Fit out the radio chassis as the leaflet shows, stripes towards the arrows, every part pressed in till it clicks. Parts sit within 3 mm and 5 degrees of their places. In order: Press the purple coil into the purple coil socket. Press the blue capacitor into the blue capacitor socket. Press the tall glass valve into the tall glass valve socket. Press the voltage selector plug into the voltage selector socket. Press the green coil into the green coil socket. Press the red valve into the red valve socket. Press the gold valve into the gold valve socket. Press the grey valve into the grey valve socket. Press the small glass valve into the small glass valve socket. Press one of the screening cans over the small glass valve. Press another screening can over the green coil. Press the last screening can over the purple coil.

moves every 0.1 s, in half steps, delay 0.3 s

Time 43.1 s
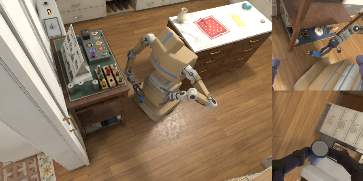C558 R550936502555541427546413486024t500482645i500522646e520880602 L582854456435567536504456590126t500575646i500426647e678826427

R502456502e503454496 L500454502e494462501
R500456502e503454494 L502456502e494462501
R500456502e503454494 L502456502500500498500e494462501
R500454502e503454496 L500454502e494460501
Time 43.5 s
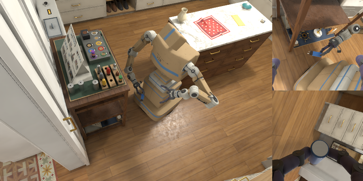C558 R550927502555541427546413485024t500482645i500522646e521870601 L582845456435567536504456590126t500575646i500426647e677818428

R502454502500500498500e503454496 L499454504e494460501
R502462502e503456492 L499460504e498464502
R502472502e506462489 L502472502e499470504
R500480502e503474492 L502482502e500482502
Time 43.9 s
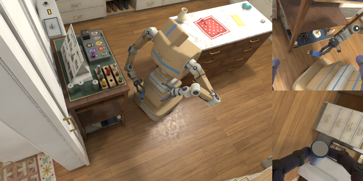C558 R550918502555541427546413485024t500482645i500522646e521860601 L582836456435567536504456590126t500575646i500426647e676809428

hold
R502496502 L500496502
hold
R500496502
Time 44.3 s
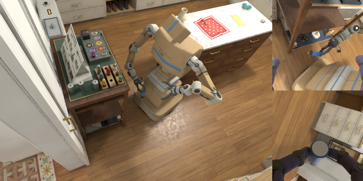C558 R550913502555541427545412485024t500482645i500522646e522855600 L582831456435567536504456590126t500575646i500426647e677804429

hold
hold
R500490502 L502490502
R500482502e500484498 L502482502e498488500
R500472502e503472494 L499472504e498478502
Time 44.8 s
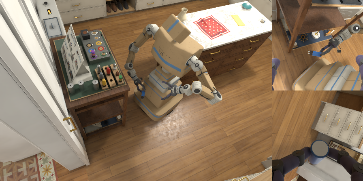C558 R550913502555541427546412485024t500482645i500522646e522855600 L582831456435567536504456590126t500575646i500426647e677804429

R500464500e503462492 L499464504e496468501
R500456500e501458496 L501458504e496464501
R500448502e500456500 L502448502e494460499
R500442502e499454504 L500442502e492458499
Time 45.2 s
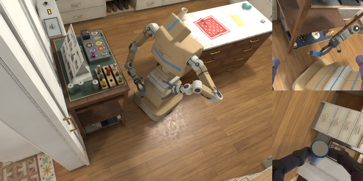C558 R550909502555541427546412485024t500482645i500522646e523850600 L582827456435567536504456590126t500575646i500426647e677800429

R500448502e500456500 L499448504e494460499
R500456502e500458498 L501456504e496462501
R502460502e501458496 L502458502e498464502
R502458502e501458496 L500456502e498462502
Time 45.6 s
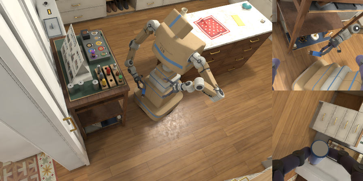C558 R550899502555541427546412485024t500482645i500522646e523841600 L582817456435567536504456590126t500575646i500426647e676791429

R500458502e503458496 L500458502e498462502
R500456502e500458498 L502456502e498462502
R502456502e500458498 L501456504e498464502
R502456502e501458496 L499458504e496462501
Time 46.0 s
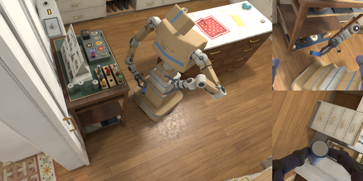C558 R550890502555541427546412485024t500482645i500522646e523832600 L582808456435567536504456590126t500575646i500426647e676782429

R500458502e503458496 L499460504e498462502
R500460502e501458496 L500460502e498464502
R502456502e500458498 L502456502e496464501
R500454502e501456496 L501454504e498460502
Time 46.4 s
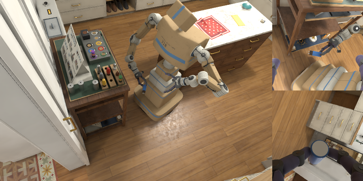C558 R550882502555541427546412485024t500482645i500522646e523824600 L582800456435567536504456590126t500575646i500426647e676774429

R500456502e501456496 L499454504e498458500
R502460502e501458496 L500458502e498462500
R502456502e501458496 L500456502e496462501
R502458502e501458496 L501458504e498462502
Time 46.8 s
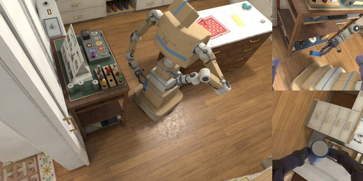C558 R550873502555541427546412485024t500482645i500522646e523815600 L582791456435567536504456590126t500575646i500426647e676765430

R500454502e500456498 L501454504e498460500
R499456504e500458498 L501456504e496462499
R499458504e501458496 L500458502e496462499
R500456502e501456496 L500458502e498460500
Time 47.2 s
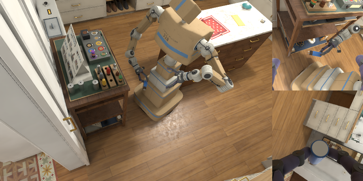C558 R550865502555541427546412485024t500482645i500522646e524806600 L582783456435567536504456590126t500575646i500426647e676756430

R502456502e501456496 L499456504e498460500
R502460502e501456494 L501460504e500462502
R502470502e504460489 L501470504e502466502
R500478502e502472490 L502478502e500476502
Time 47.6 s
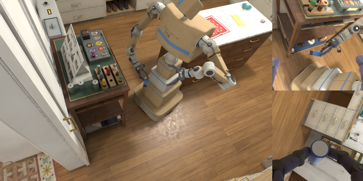C558 R550856502555541427546412485024t500482645i500522646e524797599 L582774456435567536504456590126t500575646i500426647e676748430

Re501488496
hold
hold
hold
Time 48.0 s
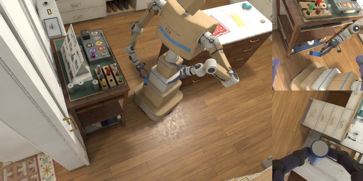C558 R550851502555541427546412485024t500482645i500522646e524791598 L582769456435567536504456590126t500575646i500426647e676743430

R496474497501502494500
R490452490503504484500
R480428484504504476500
R475408481503504470500
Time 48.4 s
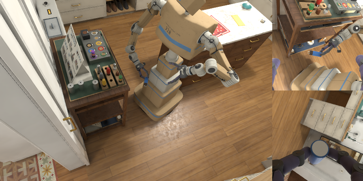C558 R550849502555540427544412484024t500482645i500522646e524791599 L582769456435567536504456590126t500575646i500426647e676743430

R470398485506506467500
R465396492508506467500
R456400498509506469500
R447400503511508470500
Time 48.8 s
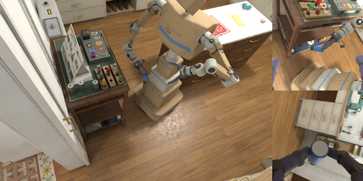C558 R545832498560532426525405479024t500482645i500522646e520788598 L582769456435567536504456590126t500575646i500426647e676743430

R439410510513510472500
R430416516515512474500
R422424519514516476500
R417430522514520478500
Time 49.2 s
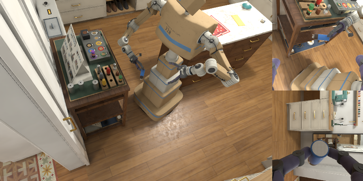C558 R534812498561525425502405470024t500482645i500522646e514783600 L582769456435567536504456590126t500575646i500426647e676743430

R414440526515522482500
R412446529515524486500
R407450530513526486500
R407452534511528486500
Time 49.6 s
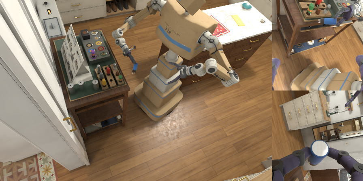C558 R516797502554525420483410460024t500482645i500522646e508777604 L582769456435567536504456590126t500575646i500426647e676743430

R409456535510530488500
R406456536510530490500
R406458540510532490500
R407460543510532490500
